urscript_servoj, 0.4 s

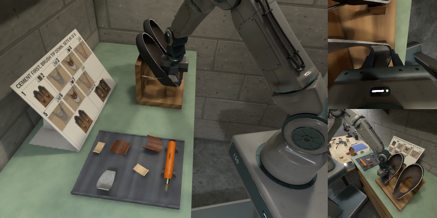R joints 46 41 -23 102 15 35 -150, 279 -495 92, -6 -14 -99, -96 27 2, 47. Torso joints 555. Camera 501 311 665, -17 -73 -66, -98 19 4
servoj([0.8056, 0.7147, -0.4101, 1.7760, 0.2696, 0.6091, -2.6199])
rq_move(146)
set_torso([0.555])

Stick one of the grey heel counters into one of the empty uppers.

servoj([0.7975, 0.7175, -0.4170, 1.7748, 0.2629, 0.6095, -2.6116])
rq_move(112)
